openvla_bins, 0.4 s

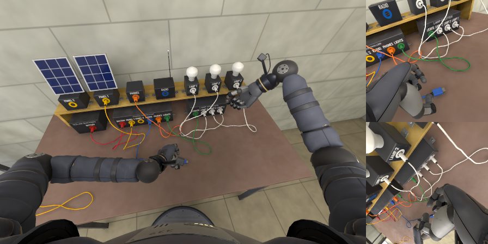R 181 -93 604, -95 29 10, 20 35 91, 7, tips 18 31 106, 18 63 108, 6 44 74, -10 41 66, -21 39 59. L -19 169 644, 42 53 74, 5 79 -60, 16, tips 17 -25 107, 17 -68 108, 7 -43 74, -10 -40 66, -21 -39 60. Base. Head 0 53. Camera 656, 0 -61 -80

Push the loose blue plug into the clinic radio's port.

128 128 128 128 128 128 19 128 128 128 128 128 128 128 128 128 128 128 128 128 128 128 126 132 136 127 141 146 43 128 128 128 128 128 128 128 128 128 128 128 128 128 128 128 128 128 128 128 128
